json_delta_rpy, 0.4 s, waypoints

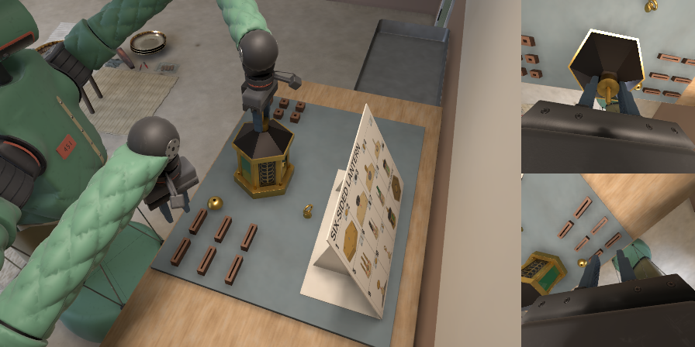R 526 -324 234, 0 0 -100, -76 -65 0, 31. L 703 -36 230, 1 0 -100, -39 -92 0, 35. Base. Camera 739 -818 918, -4 66 -75, 100 2 -3

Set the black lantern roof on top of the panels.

{"right": {"position": {"x": 0.1, "y": -0.1, "z": -0.1}}, "left": {"position": {"x": -0.1, "y": 0.5, "z": -3.0}, "grip": 0.23}}
